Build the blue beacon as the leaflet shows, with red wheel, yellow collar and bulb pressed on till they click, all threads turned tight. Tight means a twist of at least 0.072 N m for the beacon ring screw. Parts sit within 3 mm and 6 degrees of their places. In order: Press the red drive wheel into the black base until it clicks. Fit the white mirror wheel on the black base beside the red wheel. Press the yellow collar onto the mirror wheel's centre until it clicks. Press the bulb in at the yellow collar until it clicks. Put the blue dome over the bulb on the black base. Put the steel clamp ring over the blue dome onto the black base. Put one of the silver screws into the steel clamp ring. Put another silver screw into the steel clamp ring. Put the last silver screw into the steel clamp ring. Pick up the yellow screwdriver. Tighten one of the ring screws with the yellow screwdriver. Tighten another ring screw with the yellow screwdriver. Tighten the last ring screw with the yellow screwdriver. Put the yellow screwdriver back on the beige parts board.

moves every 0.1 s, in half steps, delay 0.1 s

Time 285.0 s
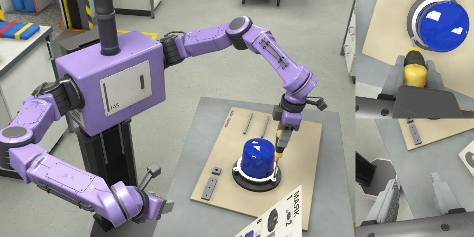C538 R483696419536571561586500449050e394658433 L574698477490600501509500600031e551644556

hold
hold
hold
hold
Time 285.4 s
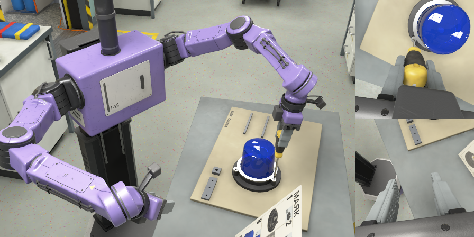C538 R483696419536571561586500449050e394658433 L574698477490600501502500600031e551644556

L501482501
L504466502500496497500
L514464509500486492500
L523478517501474486500
L535498527501460480500
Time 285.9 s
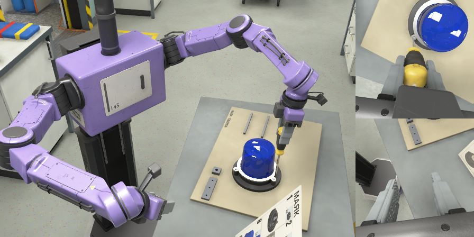C538 R483696419536571561586500449050e394658433 L575695478492600500500499600031e551642557

L545514535503450476500
L552522540506444473500
L554526543509440474500
L554526545511440474500e498492507
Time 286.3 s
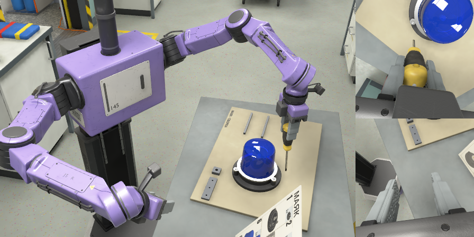C538 R483696419536571561586500449050e394658433 L582696483505600502471500596031e551638561

L554526545514438474500
L554526548517438474500
L554526548518438476500
L553526550520440477500
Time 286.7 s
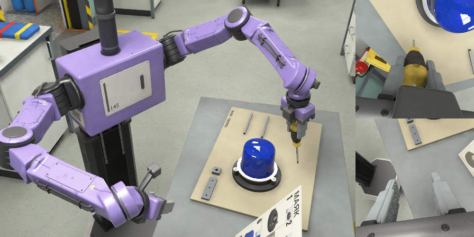C538 R483696419536571561586500449050e394658433 L591701491517598514441499580031e550638560

L550526549521440478500
L546524548522442480500
L543522545522446483500
L536520537521454487500
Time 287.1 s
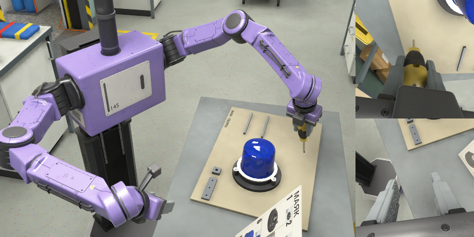C538 R483696419536571561586500449050e394658433 L598705498520594529420499560031e548639555

L528522531518462490500
L517526519
L509526510507488496500
L504520504
